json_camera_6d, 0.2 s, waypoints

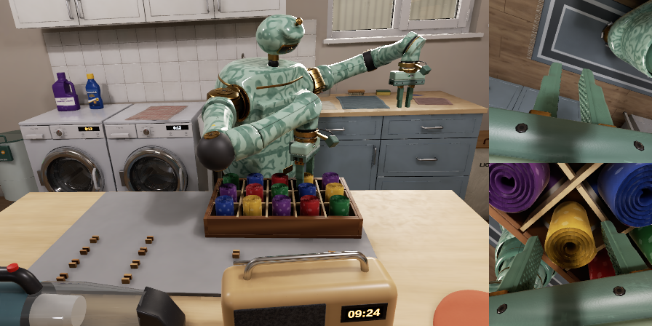R 178 47 996, 4 93 37, -51 33 -79, 64. L 596 -220 1267, 4 93 37, -100 5 -1, 20. Base. Camera 504, -4 -93 -37
{"right": {"position": [0.178, 0.047, 0.996], "rotation": [0.857, 0.153, -0.491, -0.513, 0.335, -0.790], "gripper": 0.064}, "left": {"position": [0.596, -0.220, 1.267], "rotation": [0.032, 0.365, -0.931, -0.999, 0.051, -0.014], "gripper": 0.020}, "base": [0.000, 0.000, 0.000]}

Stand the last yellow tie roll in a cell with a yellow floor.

{"right": {"position": [0.176, 0.025, 0.987], "rotation": [0.858, 0.154, -0.491, -0.512, 0.335, -0.791], "gripper": 0.064}, "left": {"position": [0.596, -0.220, 1.267], "rotation": [0.032, 0.366, -0.930, -0.999, 0.051, -0.014], "gripper": 0.020}, "base": [0.000, 0.000, 0.000]}
